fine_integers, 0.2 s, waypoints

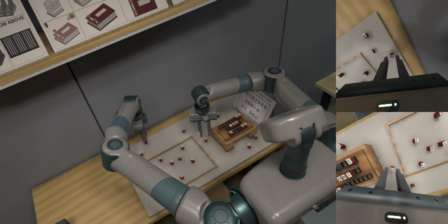R 585 -20 898, 0 0 -100, 50 87 0, 29. L 764 247 887, 4 -2 -100, 93 -38 5, 28. Base. Camera -229 418 1968, 69 -23 -69, -46 -87 -17
58536,-1968,89754,-8151,-30317,38,2891,76373,24657,88735,25707,17289,360,2788,0,0,0

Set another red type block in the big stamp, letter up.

58592,-1885,88846,-8138,-30385,-90,2891,76374,24648,88723,25739,17271,355,2788,4,-6,0
